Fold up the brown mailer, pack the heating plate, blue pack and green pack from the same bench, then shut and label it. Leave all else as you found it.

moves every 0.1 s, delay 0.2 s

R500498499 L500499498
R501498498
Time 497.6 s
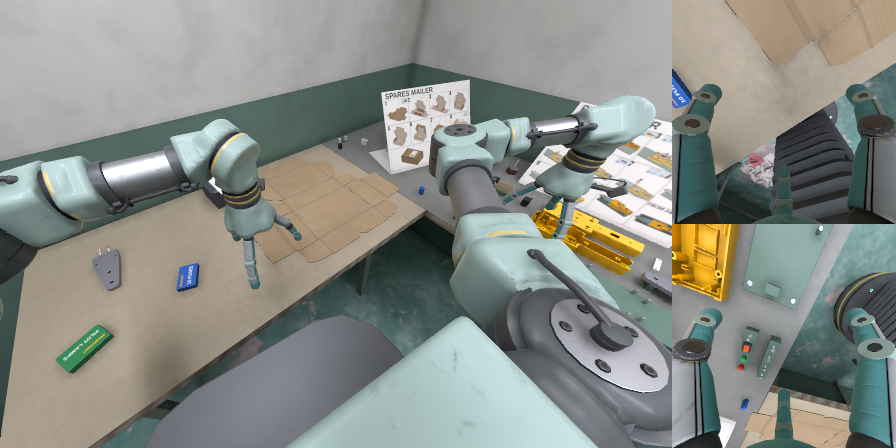C546 R626604356500600500414500449142t500418647i571541647m429541647e558557351 L459604329500600500586500551142t500582647i571459647m429459647e404544284 E469546

R505495496499499498500
R513490491496497495500
R523483486492495492500e512509497
R534475480488493488500e518511496
R542467475484491485500e524511495
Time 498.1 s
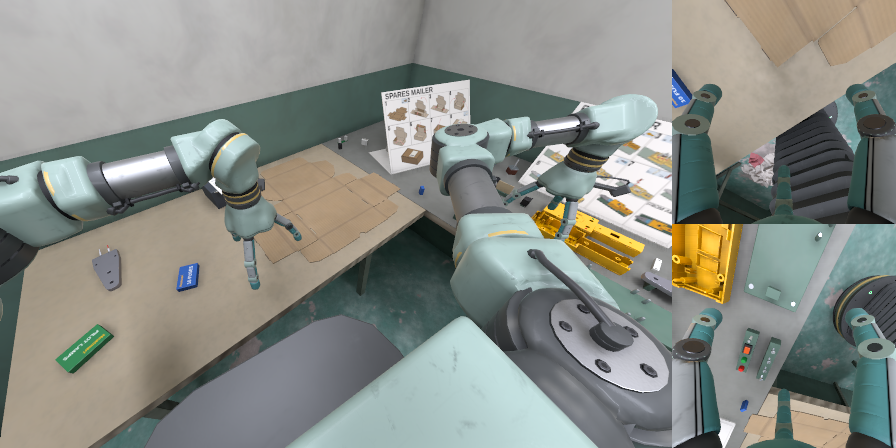C546 R630602354505600496416502446142t500418647i571541647m429541647e560558350 L459604329500600500586500551142t500582647i571459647m429459647e405544284 E469546

R548458470479490483500e527511493
R552447466474489481500e531513490 L499498499
R552435463469489479500e536512488
R550425462463489479500e538512485
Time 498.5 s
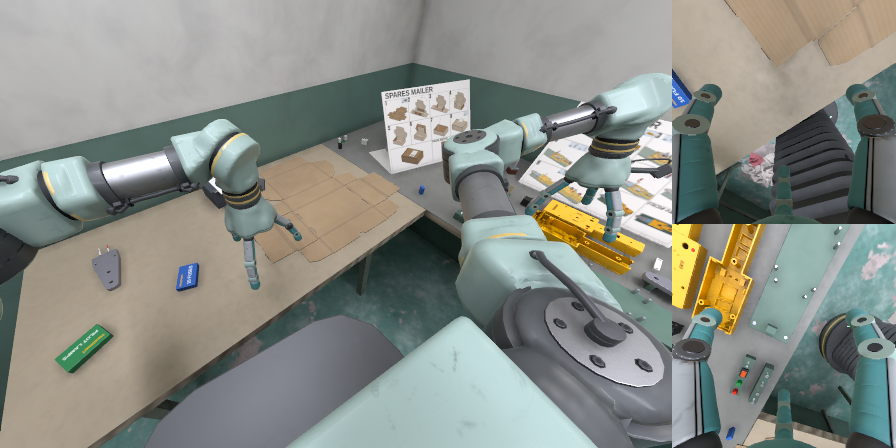C546 R644590345522595478422504438142t500418647i571541647m429541647e569560348 L459604329500600500586500551142t500582647i571459647m429459647e404543284 E469546

R544415463458491479500e539510483
R536406466453493480500e540507481
R526400471449497480500e540506479
R514398479445501482500e541503478
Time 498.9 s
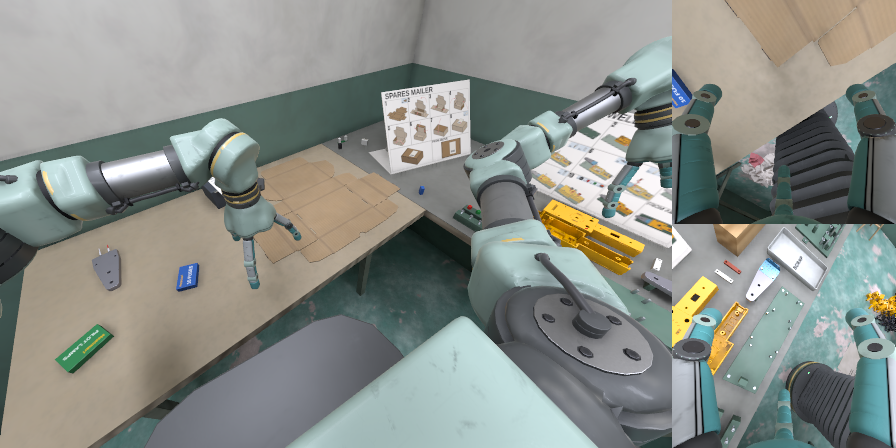C546 R664560330550563440430489429142t500418647i571541647m429541647e582564343 L459604329500600500586500551142t500582647i571459647m429459647e404544284 E469546

R503399488444506483500e540502475
R493403498444511484500e537498475
R484411507445516485500e537493475
R478421515447520486500e532493474
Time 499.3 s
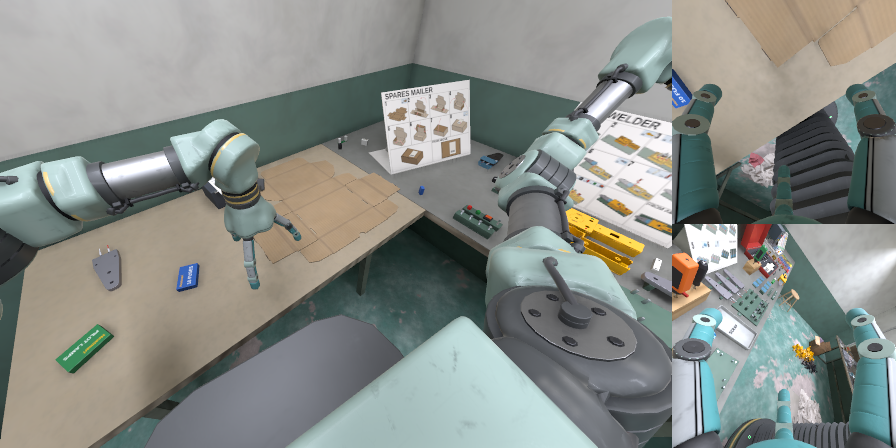C546 R667528325555511417424465445142t500418647i571541647m429541647e596564334 L459604329500600500586500551142t500582647i571459647m429459647e404544284 E469546

R474433521451523487500e529489477
R473446524456525487500e525489477
R474458526461526487500e520488480
R476468526466525488500e518488481
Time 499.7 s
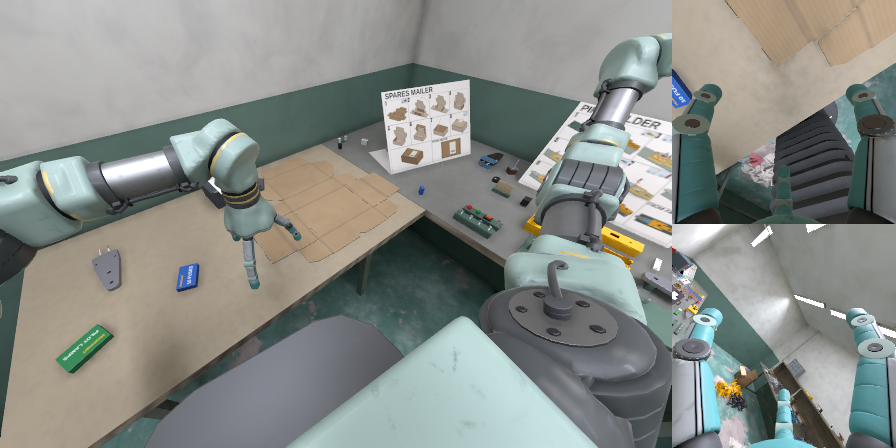C546 R659500331531450419410458491142t500418647i571541647m429541647e607561326 L459604329500600500586500551142t500582647i571459647m429459647e404544284 E469546

R480477524471523489500
R484484520477519490500
R488489514483515492500
R491493509488511494500
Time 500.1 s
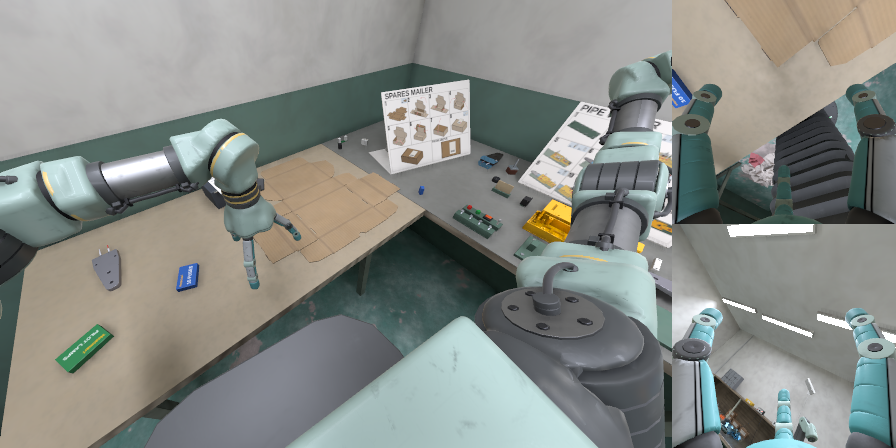C546 R650487343498417444409478536142t500418647i571541647m429541647e613557320 L459604329500600500586500551142t500582647i571459647m429459647e404544284 E469546

R494496504
R496498500497503498500
hold
hold
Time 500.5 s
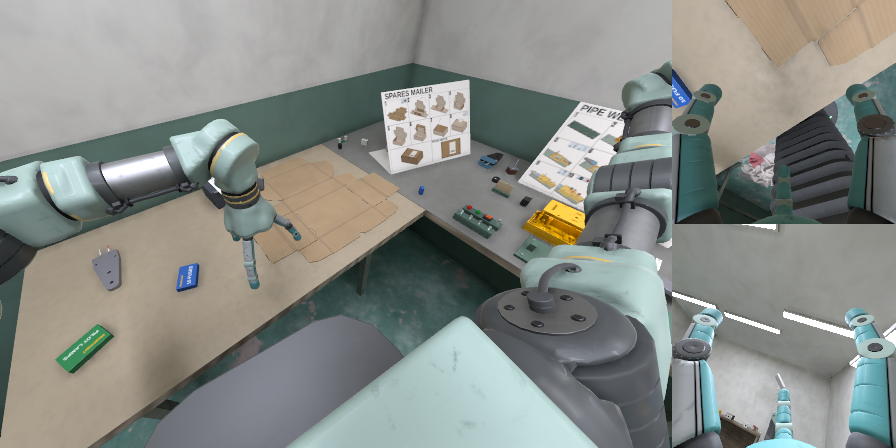C546 R648486346488412454412487546142t500418647i571541647m429541647e614556319 L459604329500600500586500551142t500582647i571459647m429459647e404544284 E469546

hold
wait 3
R495499499499499499500
R487500506497497496500
R476502515494494491500
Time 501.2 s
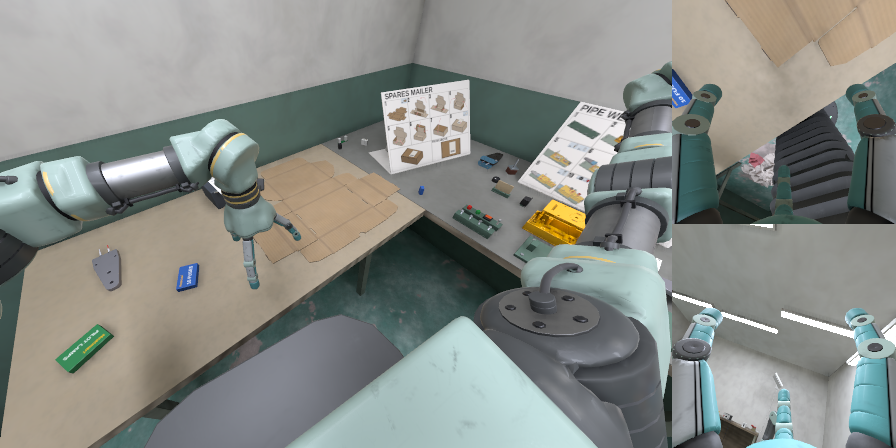C546 R648486346488412454412488547142t500418647i571541647m429541647e614556319 L459604329500600500586500551142t500582647i571459647m429459647e404544284 E469546

R464504526491490487500
R452507534488486482500
R438510542485483478500
R423515548483479473500
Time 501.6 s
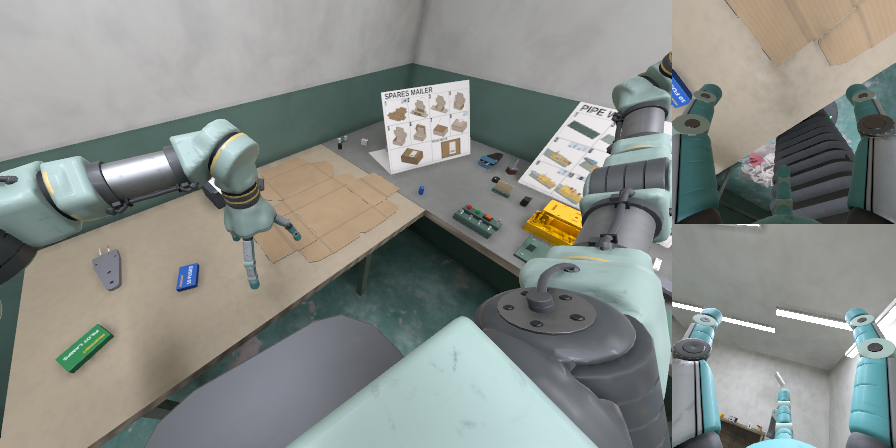C546 R637487355480410461407505537142t500418647i571541647m429541647e612558321 L459604329500600500586500551142t500582647i571459647m429459647e404544284 E469546

R409520551480476469500
R395526552478473465500
R382533549476471461500
R370540544474469457500
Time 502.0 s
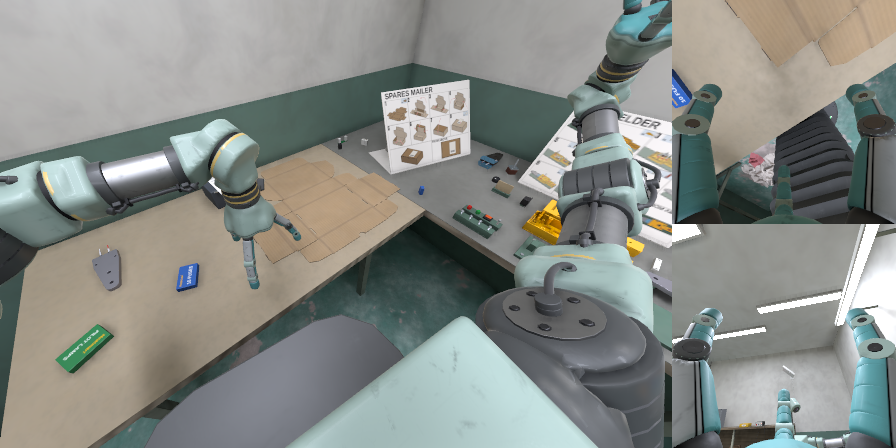C546 R612493372461412471408537511142t500418647i571541647m429541647e606562327 L459604329500600500586500551142t500582647i571459647m429459647e404544284 E469546

R361548535473468453500
R355556524473469449500
R354564512473470446500
R357571499475473443500
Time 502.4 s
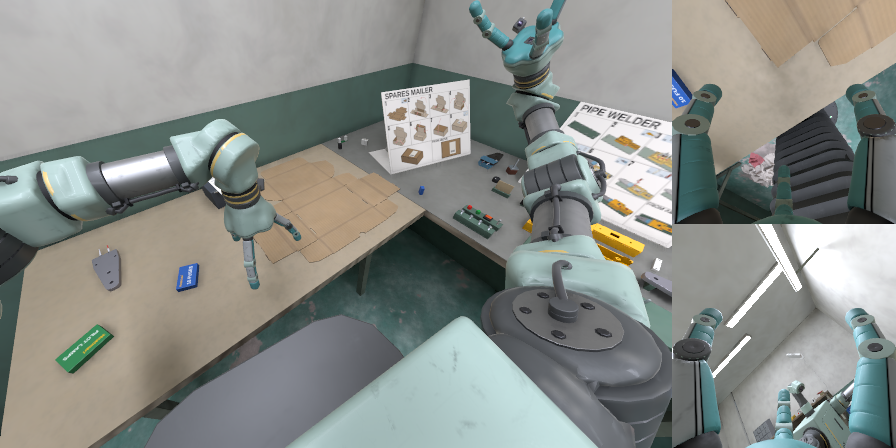C546 R566508388431433475442573463142t500418647i571541647m429541647e595564335 L459604329500600500586500551142t500582647i571459647m429459647e404544284 E469546

R365577489477476440500
R378581480481481438500
R394582474485485436500
R411582472490491436500
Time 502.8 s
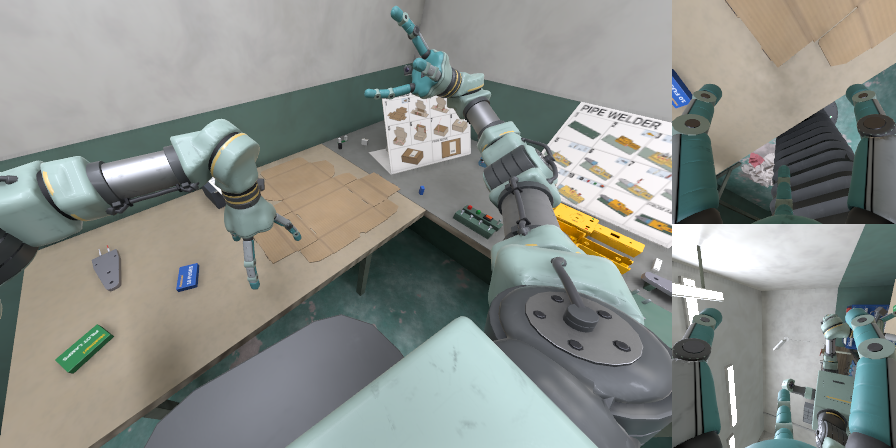C546 R517535388410479461513572432142t500418647i571541647m429541647e580563344 L459604329500600500586500551142t500582647i571459647m429459647e404544284 E469546

R429579474496495437500e454474516
R446574479502500440500
R463566485507503444500
R476557492512506448500
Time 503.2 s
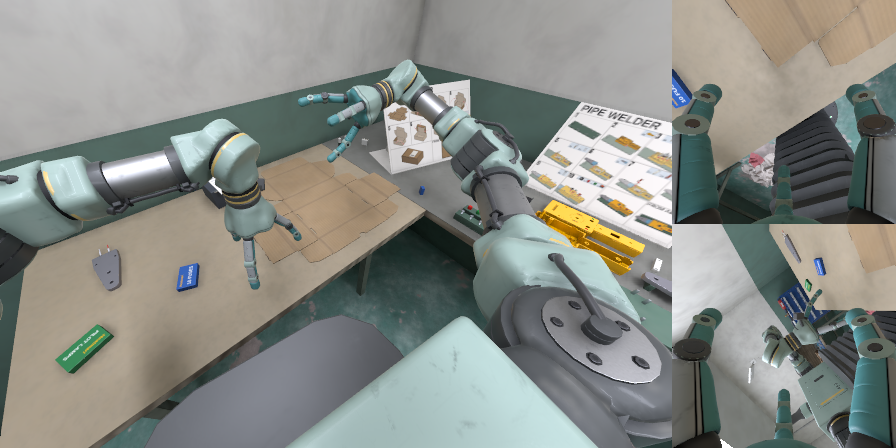C546 R487566379423540450563533430142t500418647i571541647m429541647e566555349 L459604329500600500586500551142t500582647i571459647m429459647e405544284 E469546

R486547499516508454500
R493536505519509459500
R498526510520509465500
R501518512520509471500
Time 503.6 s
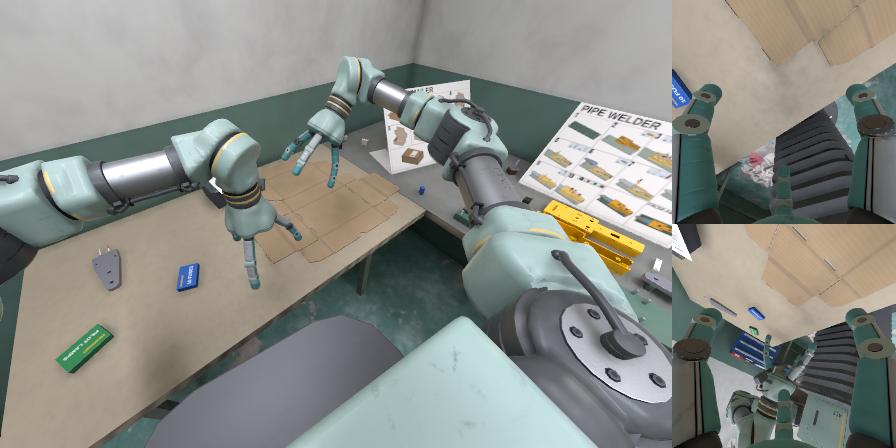C546 R480589378463586465567499426142t500418647i571541647m429541647e554547351 L459604329500600500586500551142t500582647i571459647m429459647e405544284 E469546

R503511513519508476500e474480499
R503506512517506481500e478482498
R503501511515505486500
R502500508511503490500
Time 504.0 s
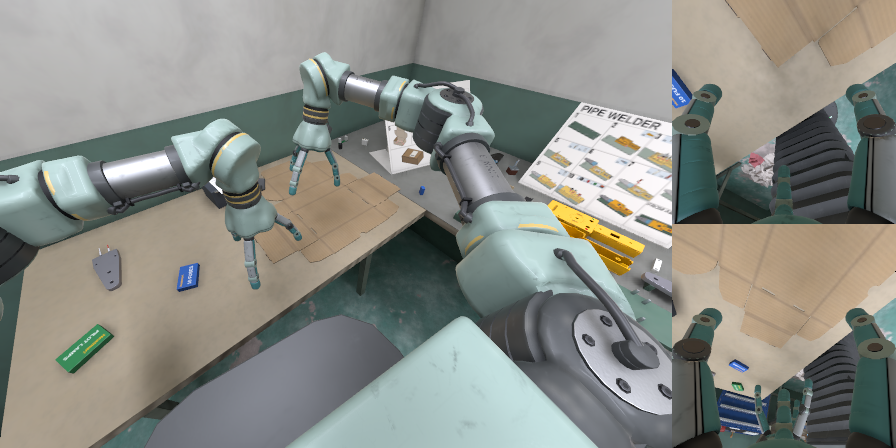C546 R481595383488598487559496420142t500418647i571541647m429541647e546540351 L459604329500600500586500551142t500582647i571459647m429459647e405544284 E469546

R501499504507502494500
hold
R500498499
hold
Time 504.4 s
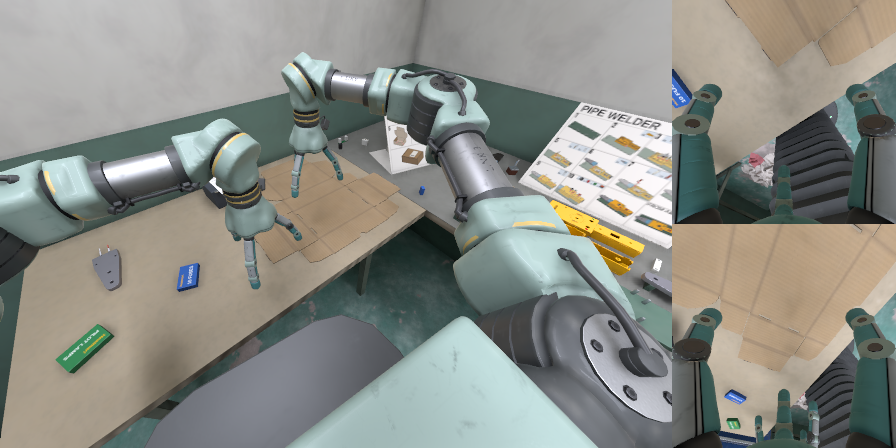C546 R482595387500600499556500417142t500418647i571541647m429541647e543537350 L459604329500600500586500551142t500582647i571459647m429459647e405544284 E469546

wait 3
R500498497
R500497496
hold
hold
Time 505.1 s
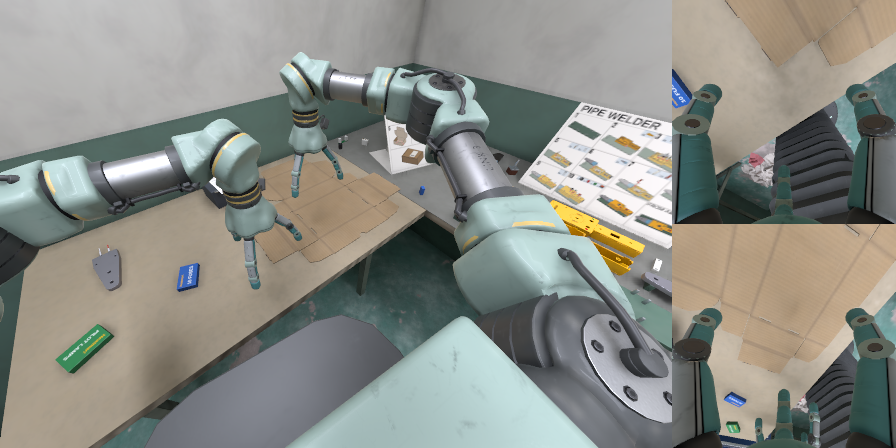C546 R482595386500600499556500417142t500418647i571541647m429541647e543537350 L459604329500600500586500551142t500582647i571459647m429459647e405544284 E469546

hold
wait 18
R482501494t500502500i498499500m502499500 L500498495501492500500t500497500i498501500m502501500
R464503489t500511500i491495500m509495500 L500498491502485500500t500489500i490506500m510506500
R449505484501500500500t500512500i490494500m510494500 L499498488502479499500t500488500i490506500m510506500
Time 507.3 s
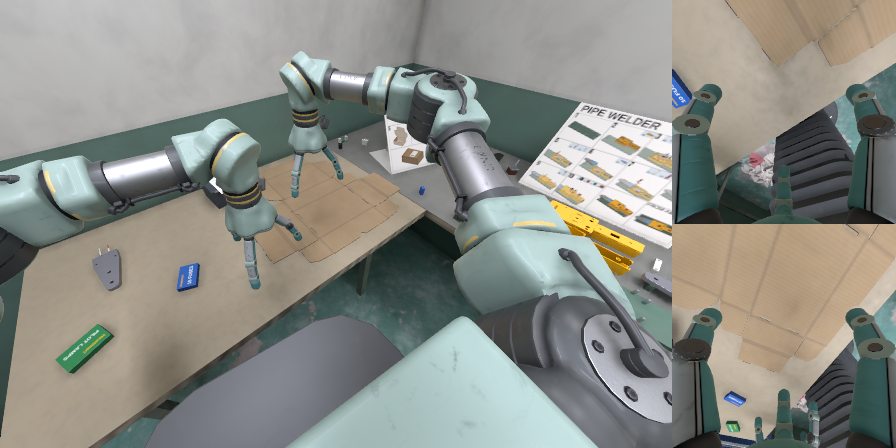C546 R479595385500600499556500417142t500420647i569540647m431540647e542537350 L459604328500600500584500555142t500580647i569460647m431460647e405544284 E469546

R446505484t500510500i491495500m509495500 L498499487502478499500t500490500i491505500m509505500
R447505484t500507500i492496500m508496500 L499499487502478499500t500493500i491505500m509505500
R448506484t500506500i497498500m503498500 L500498487502478500500t500495500i490506500m510506500
R449506484i497498500m503498500 L500498487502478500500t500495500i491505500m509505500
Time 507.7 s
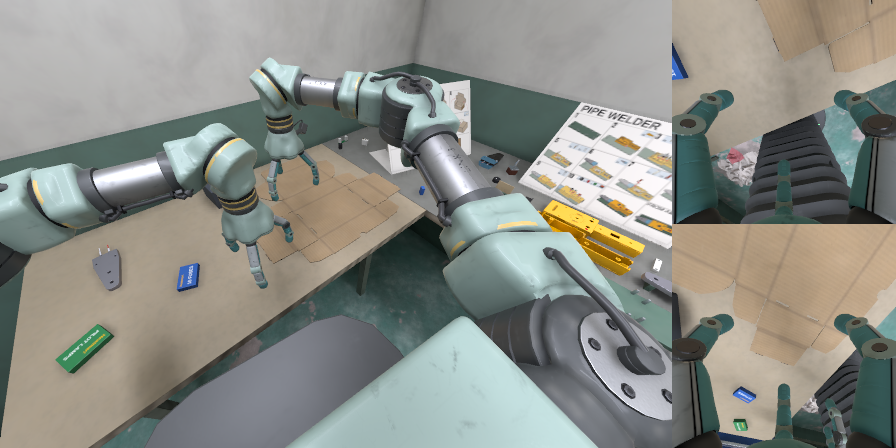C546 R463597381500600500556500417119t500432647i558534647m442534647e527538349 L459604325500600502569498573118t500567647i558466647m442466647e402546282 E469546

R448506484t500498500i495497500m505497500 L500498487502478500500t500494500i491505500m509505500
R448505484t500509501i480488500m520488500 L500498488502478499500t500493500i490506500m510506500
R451505484t500500499i498499500m502499500 L500498488502478499500t500492500i490506500m510506500
R466503488t500500499i505503499m495503499 L500498488501478499500t500492499i490506497m510506497
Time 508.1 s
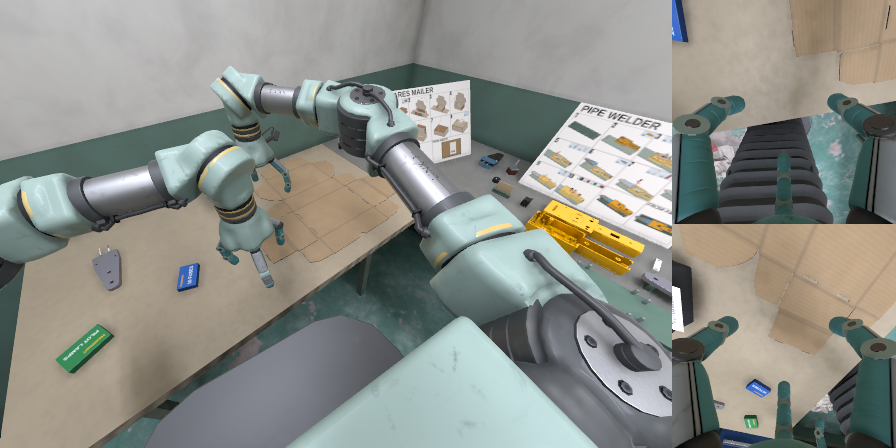C546 R445600376500600500556500417103t500436647i550529647m450529647e508541343 L459604321500600505547496588095t500560647i546473647m454473647e400548281 E469546

L500499487501478500500t500492499i490506492m510506492
L500498488501478500500t500492500i490506489m510506489e496512498
R502499499i502501500 L501499488502478500500t500490498i490506489m510506489e495511497
L501499488502478500500t500488493i496502494m504502494e496511498
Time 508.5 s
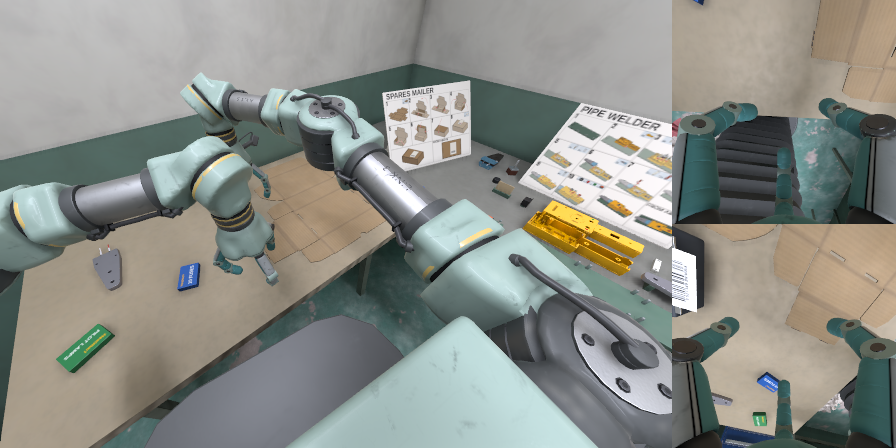C546 R436601374500600500556500417110t500437646i554531646m446531646e498542339 L459604317499600507522494597067t500550646i533481640m467481640e399550280 E469546

L501499488502478500500t500488490i497502497m503502497e497507498
L500498488502478500500t500488491i500500499m500500499
L500498488502478499500t500490498i492504496m508504496
L500498488502478499500t500503503i499500500m501500500
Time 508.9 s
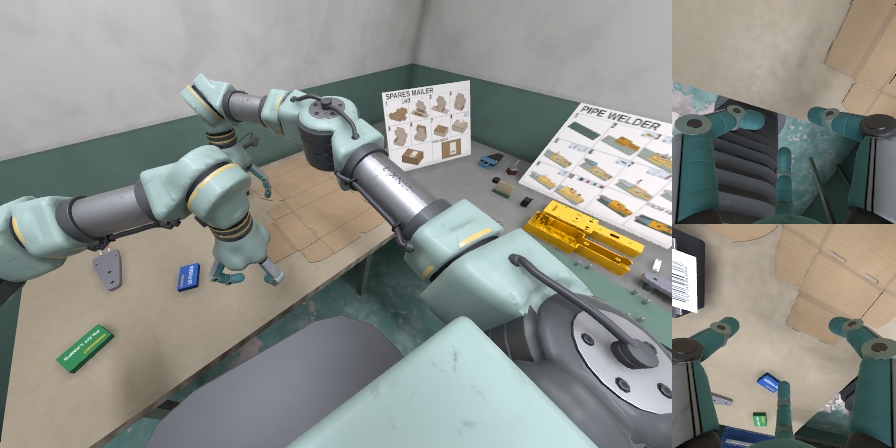C546 R436601374500600500556500417111t500437646i555532647m445532646e498542339 L459604313497600509495491599049t500534637i527484633m473484633e398553280 E469546

L501498488502478499500t500502499
L501499487501478500500t500499495i503499501m497499501
L500499488501478500500t500494495i493504496m507504496
L500498488501478500500t500500499i501500500m499500500
